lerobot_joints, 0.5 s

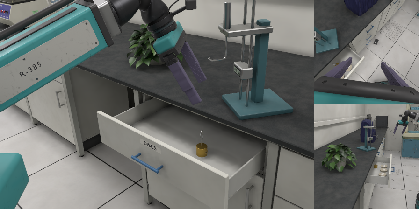R joints 56 108 13 -18 -87 -135, 314 -544 436, -7 -46 -89, -97 23 -5, 113. Torso joints 587. Camera -469 -459 792, 89 3 -45, 0 -100 -6
{"j1.pos": 56.3, "j2.pos": 108.0, "j3.pos": 12.7, "j4.pos": -18.0, "j5.pos": -87.0, "j6.pos": -134.8, "grip.pos": 88, "t1.pos": 587.1}

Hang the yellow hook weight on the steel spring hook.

{"j1.pos": 49.1, "j2.pos": 96.9, "j3.pos": 17.0, "j4.pos": -19.3, "j5.pos": -74.0, "j6.pos": -134.4, "grip.pos": 80, "t1.pos": 587.1}
